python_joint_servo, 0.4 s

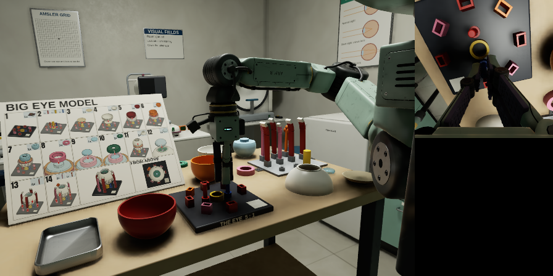R joints 29 108 -71 125 -64 94 16, 504 227 69, 0 1 -100, 100 -9 0, 9. Torso joints 581. Base. Camera -59 412 282, 95 -25 -20, -26 -96 -4
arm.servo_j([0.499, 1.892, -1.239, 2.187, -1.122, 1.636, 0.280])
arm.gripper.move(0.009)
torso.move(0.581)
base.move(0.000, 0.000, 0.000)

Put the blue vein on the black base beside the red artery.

arm.servo_j([0.500, 1.884, -1.253, 2.197, -1.136, 1.625, 0.283])
arm.gripper.move(0.000)
